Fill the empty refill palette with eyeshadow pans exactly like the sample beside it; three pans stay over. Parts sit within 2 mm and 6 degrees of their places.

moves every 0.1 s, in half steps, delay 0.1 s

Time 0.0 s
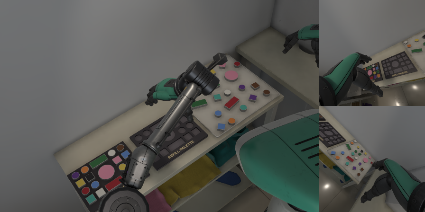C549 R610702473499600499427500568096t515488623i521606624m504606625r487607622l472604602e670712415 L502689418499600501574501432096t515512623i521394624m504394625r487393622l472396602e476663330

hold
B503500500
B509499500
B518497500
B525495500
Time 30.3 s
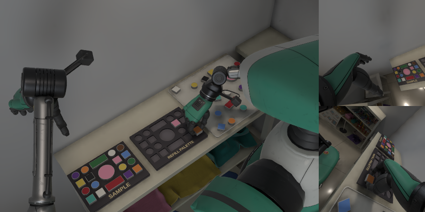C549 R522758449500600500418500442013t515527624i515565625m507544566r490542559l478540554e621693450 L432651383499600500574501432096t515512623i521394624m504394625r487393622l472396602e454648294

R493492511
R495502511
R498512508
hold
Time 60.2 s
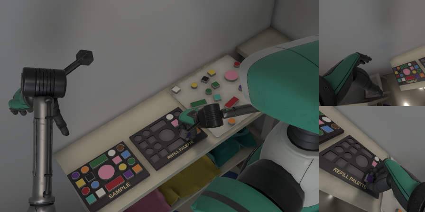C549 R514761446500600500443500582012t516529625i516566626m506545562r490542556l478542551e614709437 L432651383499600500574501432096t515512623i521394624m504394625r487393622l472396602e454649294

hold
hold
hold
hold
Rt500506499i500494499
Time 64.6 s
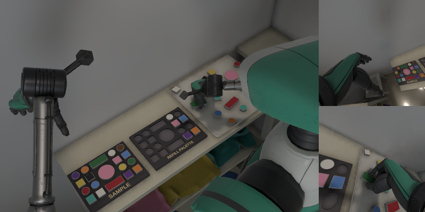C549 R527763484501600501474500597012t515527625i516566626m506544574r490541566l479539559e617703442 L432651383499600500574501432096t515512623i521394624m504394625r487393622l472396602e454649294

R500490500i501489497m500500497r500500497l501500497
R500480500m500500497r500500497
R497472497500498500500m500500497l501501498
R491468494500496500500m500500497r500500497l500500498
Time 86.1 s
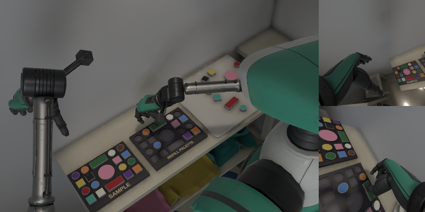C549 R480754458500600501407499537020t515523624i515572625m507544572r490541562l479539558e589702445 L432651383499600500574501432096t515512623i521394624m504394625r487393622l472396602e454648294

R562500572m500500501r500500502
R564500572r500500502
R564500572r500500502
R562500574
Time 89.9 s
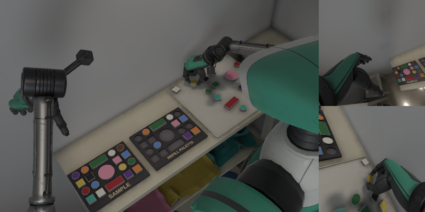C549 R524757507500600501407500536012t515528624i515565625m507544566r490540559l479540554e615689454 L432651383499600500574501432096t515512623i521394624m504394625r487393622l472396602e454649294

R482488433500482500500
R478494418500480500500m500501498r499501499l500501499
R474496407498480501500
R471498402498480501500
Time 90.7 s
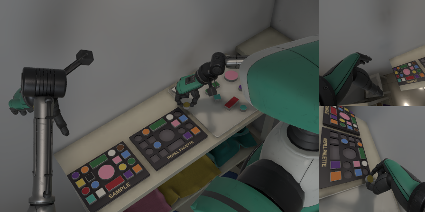C549 R514754473500600501400500509012t516528624i515565625m507544563r490543556l478542551e619691452 L432651383499600500574501432096t515512623i521394624m504394625r487393622l472396602e454649294

R479504422498482501500
R484510440498484501500
R491518463500488500500
R495520480500492500500
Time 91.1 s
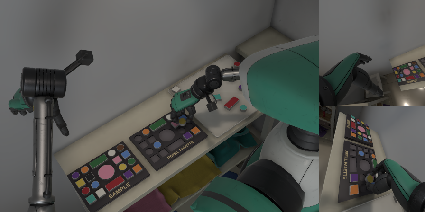C549 R509755456499600500400499495012t516528624i515565625m507544563r490543556l478542551e616694451 L432651383499600500574501432096t515512623i521394624m504394625r487393622l472396602e454649294

R498514493
hold
R500500500
hold
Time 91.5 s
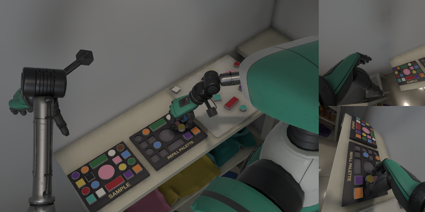C549 R508758453499600500400500491012t516528624i515565625m507544563r490543556l478542551e615696450 L432651383499600500574501432096t515512623i521394624m504394625r487393622l472396602e454649294

hold
R500508500
R500514500
R500514500
R500510500
R500506500
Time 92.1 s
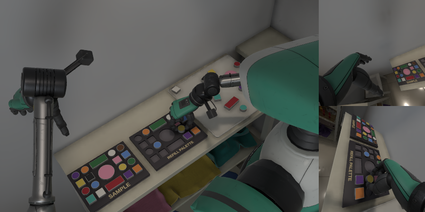C549 R508761453499600500400499491012t516528624i515565625m507544563r490543556l478542551e615696449 L432651383499600500574501432096t515512623i521394624m504394625r487393622l472396602e454649294

hold
hold
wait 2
Rt500505499i500495499
R500498500t500501500i500499500
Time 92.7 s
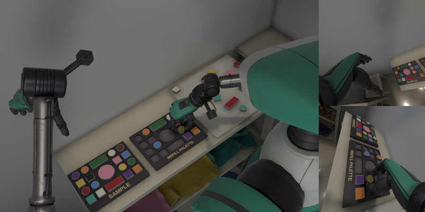C549 R508761453500600500400500491012t516528624i515565625m507544563r490543556l478542551e615697449 L432651383499600500574501432096t515512623i521394624m504394625r487393622l472396602e454649294

Rt500499500i500501500
R500496500t500498500i500502500
R500490500e500490506
R502484500
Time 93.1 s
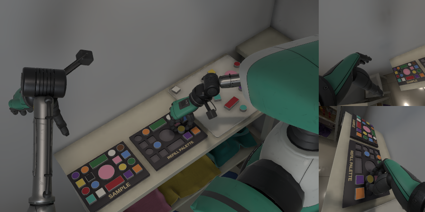C549 R508761453500600500400500491015t515526624i515567625m507544563r490543556l478542551e615696449 L432651383499600500574501432096t515512623i521394624m504394625r487393622l472396602e454649294

R503476503t500499500m500500501r500499501l500500501
R504472507t500497500i500503500m500499506r500498504l500498504
R513476522500502500500r500499503l500499503
R524482537500506500500i500503500m500500506r500498506l500499504
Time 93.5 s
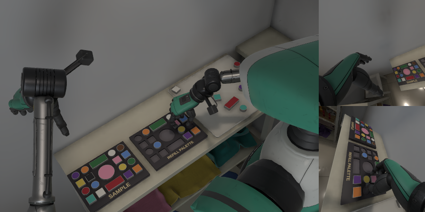C549 R509756455499600501400499492017t515524624i515569625m507544566r490542558l478541553e616694451 L432651383499600500574501432096t515512623i521394624m504394625r487393622l472396602e454649294

R534488554500506500500t500498500m500500506r500499504
R544494569500506500500i500501500r500500504l501498504
R550498579500508500500r500501503
R553500584500508500500m500500502r500500502l501499503
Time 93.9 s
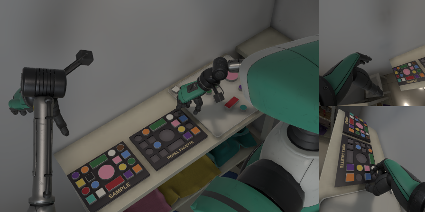C549 R517754467499600501400499496020t515522624i515571625m507543573r490541563l478539557e621689452 L432651383499600500574501432096t515512623i521394624m504394625r487393622l472396602e454649294

R555500584500506498500r500500502
R553500584500506498500r500499501
R551502581500508498500r500499501
R550502577500508500500
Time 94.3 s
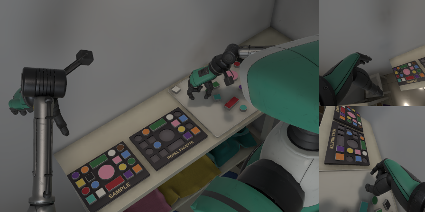C549 R528753485500600500400500501021t515522624i515572625m507543574r490541565l479539559e626684453 L432651383499600500574501432096t515512623i521394624m504394625r487393622l472396602e454649294

R541506564500506500500
R532512552500506500500
R521518532
R511520515502502499500
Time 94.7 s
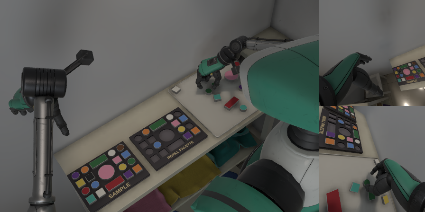C549 R537755498499600500400499506021t515522624i515572625m507543574r490540566l479539559e627683453 L432651383499600500574501432096t515512623i521394624m504394625r487393622l472396602e454649294

R503514505
hold
hold
hold
hold
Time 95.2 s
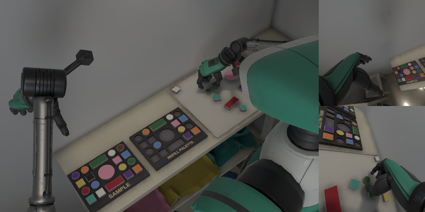C549 R538758499500600501400500507021t515522624i515572625m507543574r490540566l479539559e626685453 L432651383499600500574501432096t515512623i521394624m504394625r487393622l472396602e454649294

R500510498
R499520498
R499522498
R500516500t500502500i500498500
R500510498
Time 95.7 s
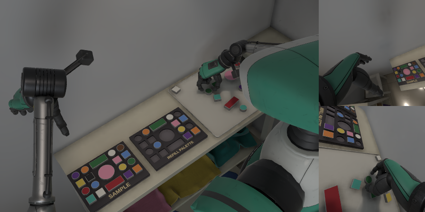C549 R537761499500600501400500507021t515522624i515572625m507543574r490540566l479539559e625686452 L432651383499600500574501432096t515512623i521394624m504394625r487393622l472396602e454649294

R500504500t500506499i501494499m500500498r500500499l500500499
Rt500502500i500498500m499500500r500500501l500500501
Rt500502500i500497500r500501500l501500500
Rt500499501i500501501r500500501l500500501
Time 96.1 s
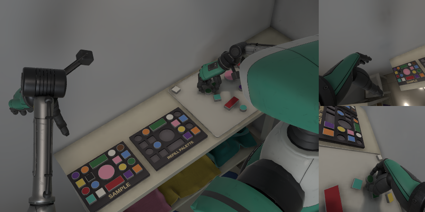C549 R537763499500600501400500506014t515526623i516568625m507543573r490540565l479539559e625687452 L432651383499600500574501432096t515512623i521394624m504394625r487393622l472396602e454649294

Rt500502501i500497501
Rt500503500i500496500
Rt500505500i500494500
Rt500501500i500497499
Rt500505499i500494498r500500499l501500499
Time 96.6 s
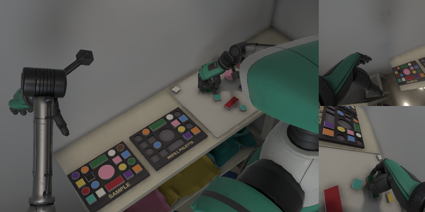C549 R537762499500600501400500507012t515527625i515566626m506543574r490540566l478539560e625687452 L432651383499600500574501432096t515512623i521394624m504394625r487393622l472396602e454649294

Rt501510497i501490497m500500497r500500497l501500497
Rt501513497i501488497
Rt501512497r500500497
R500492498m501500497r500500497l501500497
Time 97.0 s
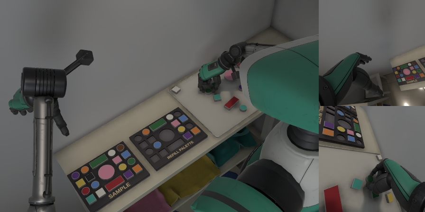C549 R537762499500600501400500507011t515528624i515565625m506543571r490540564l479539557e625687452 L432651383499600500574501432096t515512623i521394624m504394625r487393622l472396602e454649294

R500482498m500500497r500500497
R499472498m500500497r500500497
R494468492m500500497r500500497l500500498
R488472476
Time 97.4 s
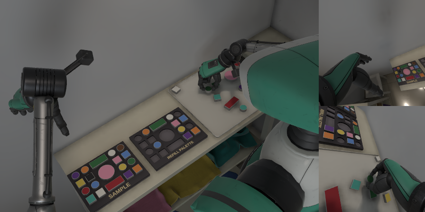C549 R537758498500600501400500507011t515528624i515565625m506543568r490540560l480539555e626685452 L432651383499600500574501432096t515512623i521394624m504394625r487393622l472396602e454649294

R480478458498500501500m500500497r500501497l500501498
R468486438
R460492424t500512497m500500497e501494502
R452496413m500501498r499501499l500501499
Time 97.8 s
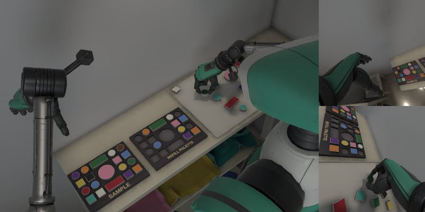C549 R532754488499600500400499507011t515528624i515565625m506543565r491541557l479540552e628683453 L432651383499600500574501432096t515512623i521394624m504394625r487393622l472396602e454649294

R451496409
R451496409
R454498414m500501499r500501499l500501499
R461506426
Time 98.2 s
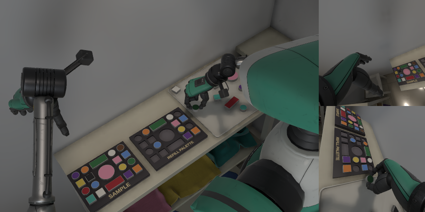C549 R521754469500600501400500507012t515528624i515565626m506544563r490541557l479541552e626685452 L432651383499600500574501432096t515512623i521394624m504394625r487393622l472396602e454649294

R471512443
R482518464
R490522481
R496514493500498502500
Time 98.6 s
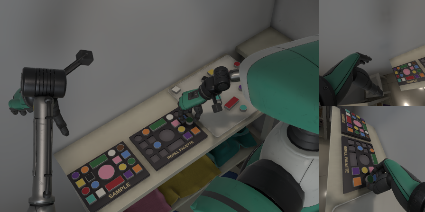C549 R516757459500600501400500507012t515528624i515565626m506545562r490542556l478542551e623691451 L432651383499600500574501432096t515512623i521394624m504394625r487393622l472396602e454649294

R500504500
R502500500500500500500
hold
hold
hold
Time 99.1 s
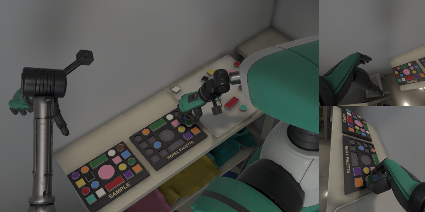C549 R516758458500600501400500507012t515528624i515565626m506545562r490542556l478542551e622692450 L432651383499600500574501432096t515512623i521394624m504394625r487393622l472396602e454649294

R501506502
R503514503
R502516500
R500510498
hold
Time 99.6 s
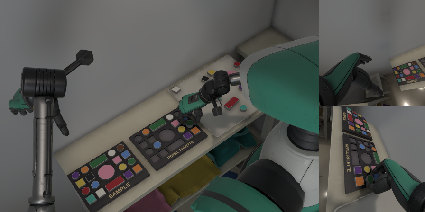C549 R516761459500600501400500507012t515528624i515565626m506545562r490542556l478542551e622693450 L432651383499600500574501432096t515512623i521394624m504394625r487393622l472396602e454649294

R500502500
hold
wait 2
R502500500t501506499i501494499
R502498500t500501500i500500501
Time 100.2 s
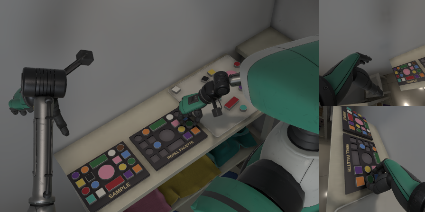C549 R516761459500600501400500507012t514528624i515565626m506545562r490542556l478542551e622693450 L432651383499600500574501432096t515512623i521394624m504394625r487393622l472396602e454649294

R500498500t500499500i500501500
R500498500t500498500i500501500
R500492500t500497500i500502499
R500484500t500497500i500502500
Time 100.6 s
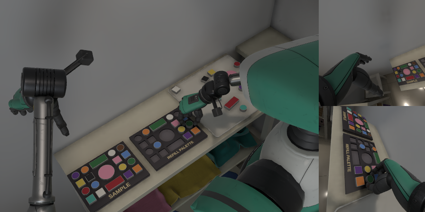C549 R516761459500600501400500507015t514526624i515567626m506545562r490542556l478542551e622693450 L432651383499600500574501432096t515512623i521394624m504394625r487393622l472396602e454649294

R504476501i500503500m500500501
R509472504t500499500i500502500m500499505r500499504l500498504
R526474513t500498500i500503500m500498507l500499503
R543480519t501498500m500498508r500499507l501498506
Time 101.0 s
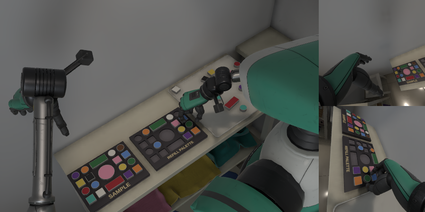C549 R517756459499600501400499507018t514524624i515570626m506544565r490541558l478541553e624690451 L432651383499600500574501432096t515512623i521394624m504394625r487393622l472396602e454649294

R567488529m500500506
R584494536m500501505r500500504l500500503
R594496543m500500502r500500502l500500502
R598500544m500500502r500500502l500500502
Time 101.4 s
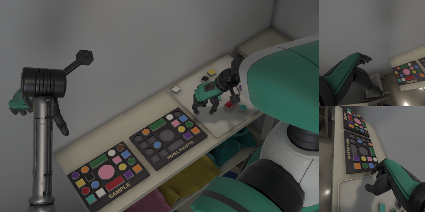C549 R532753466499600501400499506021t515522624i515572626m507544573r490541564l479540557e634680451 L432651383499600500574501432096t515512623i521394624m504394625r487393622l472396602e454649294

R600500544
R602502545
R602502547499502498500r500500501
R602502547
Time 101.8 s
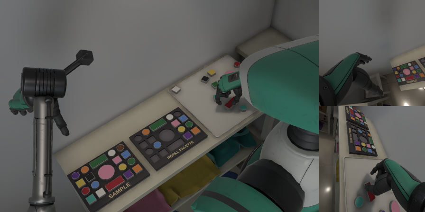C549 R554754476499600501400499506021t515522624i515572626m507543574r490541565l479539559e644663450 L432651383499600500574501432096t515512623i521394624m504394625r487393622l472396602e454649294

R602500547
R602500547500500498500
R598500544
R595502541
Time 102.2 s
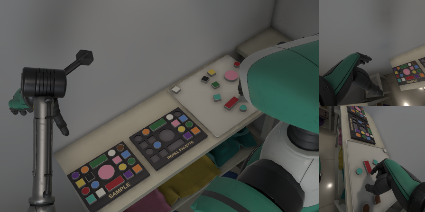C549 R576753486500600501400500507021t515522624i515572626m507543574r490541566l479539559e648650448 L432651383499600500574501432096t515512623i521394624m504394625r487393622l472396602e454649294

R580506535
R560512526
R537518516
R519522507499500498500
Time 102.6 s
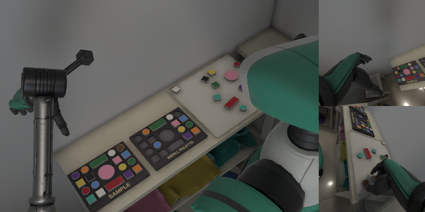C549 R591755492499600501400499507021t515522624i515572626m507543574r490541566l479539559e650647446 L432651383499600500574501432096t515512623i521394624m504394625r487393622l472396602e454649294

R508514502
hold
hold
hold
hold
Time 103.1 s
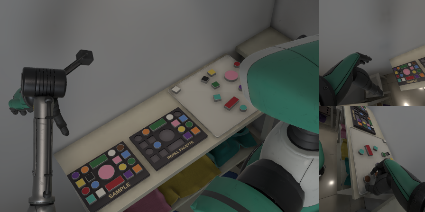C549 R593758493500600500400500507021t515522624i515572626m507543574r490541566l479539559e649649447 L432651383499600500574501432096t515512623i521394624m504394625r487393622l472396602e454649294

R496502499
R494506499
R496512499
R498514500
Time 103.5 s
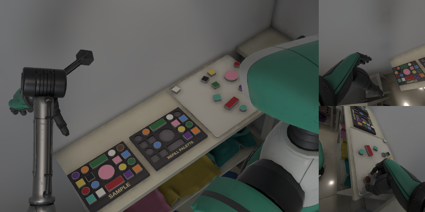C549 R592759493500600500400500507021t515522624i515572626m507543574r490541566l479539559e649650447 L432651383499600500574501432096t515512623i521394624m504394625r487393622l472396602e454649294

R500516498
R502514500t500503500i500497499
R500510500t500504500i500494499
Rt500508499i501490498m500500498r500500498l500500498
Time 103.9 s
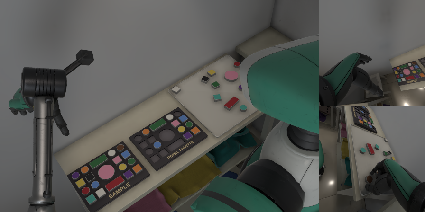C549 R592762493500600500400500507019t515523624i515570625m507543574r490541566l479539559e649652447 L432651383499600500574501432096t515512623i521394624m504394625r487393622l472396602e454649294

Rt500501500i500499500m499500500r500499500l500500501
R500500500t500505499i500496499m500500499r500500499l501500500
Rt501509498i501493498m500500497r500500497l500500498
R500498500t501511498i501490498l501500497
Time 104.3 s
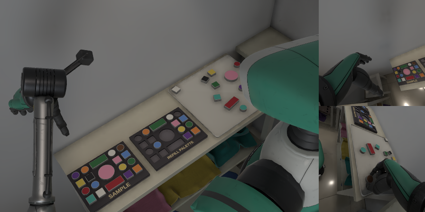C549 R592762493500600500400500507013t515527624i515566625m506543573r490540565l479539559e648653447 L432651383499600500574501432096t515512623i521394624m504394625r487393622l472396602e454649294

R500490500m500500497
R500482500i501490498m500500497r500500497l501501498
R496472499t500511497i501489497m500500497l500500498
R490468498m500500497r500500497l500500498
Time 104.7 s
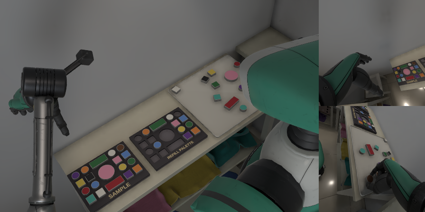C549 R592760493500600500400500507011t515528624i515565625m507543569r490540561l479540556e649652447 L432651383499600500574501432096t515512623i521394624m504394625r487393622l472396602e454649294

R475470494m500500497r500500497l500500498
R455478491
R433486487500500502500i502489497m500500497r500501498l500501498
R418494483
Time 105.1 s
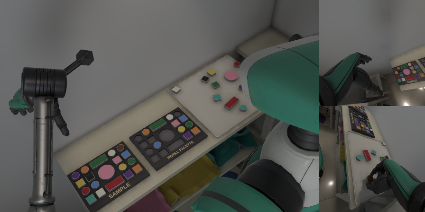C549 R585754491500600500400500507011t515528624i515565625m507543565r490540558l479540553e649648447 L432651383499600500574501432096t515512623i521394624m504394625r487393622l472396602e454649294

R407496478
R401498477m500501499r499501499l500501499
R399498476501500502500
R398498478
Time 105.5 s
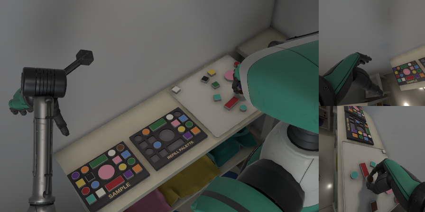C549 R565754487500600500400500507011t515528624i515565625m507544563r490541557l478541552e646656449 L432651383499600500574501432096t515512623i521394624m504394625r487393622l472396602e454649294

R398498478t501510497m500501499r500501499
R398498478
R401498477
R401500477e443556514
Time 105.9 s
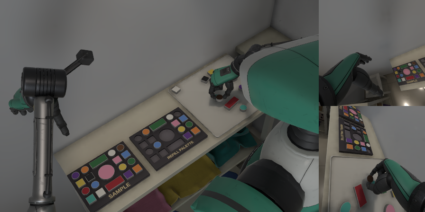C549 R543754482500600500400500507012t515528624i515565625m507545562r490542556l478542551e640670452 L432651383499600500574501432096t515512623i521394624m504394625r487393622l472396602e454649294

R401500477
R400498479
R405500478
R410500479
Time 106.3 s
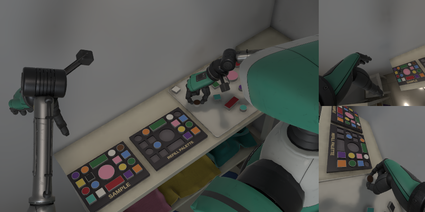C549 R522754477500600500400500507012t515528624i515565625m507545562r490542556l478542551e626682454 L432651383499600500574501432096t515512623i521394624m504394625r487393622l472396602e454649294

R424506483501498502500
R441514487
R463520491
R481522495
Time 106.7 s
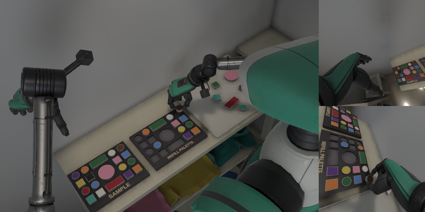C549 R507756474500600500400500506012t515528624i515565625m507545562r490542556l478542551e612690454 L432651383499600500574501432096t515512623i521394624m504394625r487393622l472396602e454649294

R494514499t502511498r500501499
hold
hold
R500500500
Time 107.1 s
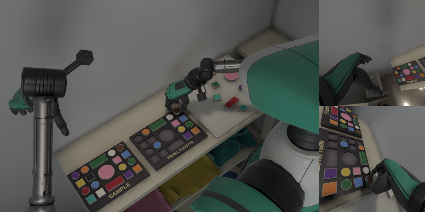C549 R505758473499600500400499506012t515528624i515565625m507545562r490543556l478542551e609692453 L432651383499600500574501432096t515512623i521394624m504394625r487393622l472396602e454649294

hold
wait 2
R502504499
R502510499
R502512500
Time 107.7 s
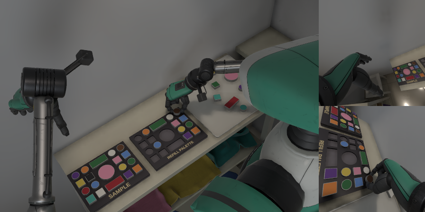C549 R505759473499600500400499506012t515528624i515565625m507545562r490543556l478542551e609692453 L432651383499600500574501432096t515512623i521394624m504394625r487393622l472396602e454649294

R500510500
hold
hold
hold
hold
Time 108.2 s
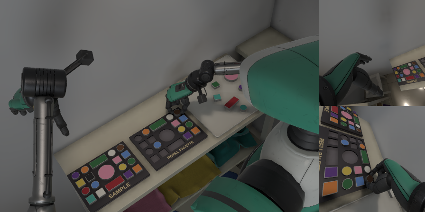C549 R505761473499600500400499506012t515528624i515565625m507545562r490543556l478542551e609693453 L432651383499600500574501432096t515512623i521394624m504394625r487393622l472396602e454649294

hold
R500500500t501505499i501495499
R500498500t501500500i500499500
Rt500499500i500501500
R500496500t500498500i500502500
R500490500t500498500i500502500
R500484500500502500500t500498500i500502500
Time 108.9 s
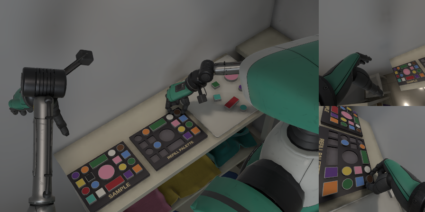C549 R505761473499600500400499506015t516526625i515567625m507545562r490543556l478542551e609693453 L432651383499600500574501432096t515512623i521394624m504394625r487393622l472396602e454649294

R501476502t500498500m500499502r500499501l500499501
R506472508500506500500t500498500i500502500m500499506r500499502l500499504
R515474520500512500500t500497500i500503500m500500507r500498506l500499503
R524482535500516500500m500500506r500499504l501499505
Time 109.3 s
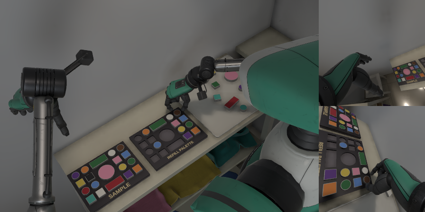C549 R506756474499600500400499509017t515524624i515569625m507544564r490542557l478541552e611691453 L432651383499600500574501432096t515512623i521394624m504394625r487393622l472396602e454649294

R535488550500520500500m500500506r500497504l501499504
R544494563500522500500r500498503l501499504
R551498573500524498500m499499504r500499503
R554500578500524498500r500500502
